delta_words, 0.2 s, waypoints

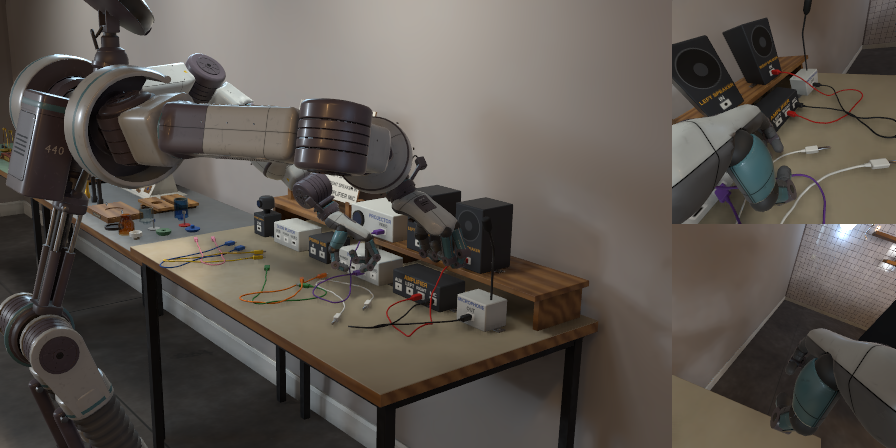R 229 535 1672, 21 97 15, 58 0 -81, 20, tips 24 30 133, 25 86 135, 9 54 93. L 50 701 2123, -1 96 -27, -100 0 3, 14, tips 24 -34 133, 26 -82 135, 8 -54 93. Base. Camera 1571, 0 26 97, 100 0 0

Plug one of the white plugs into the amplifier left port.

R left 1 up 1 away 1 tipaway 0 close 1t500500500i500500500m500500499 L right 13 down 6 near 9 cw 3 open 1t500500500i500501500m500500500 B500500500
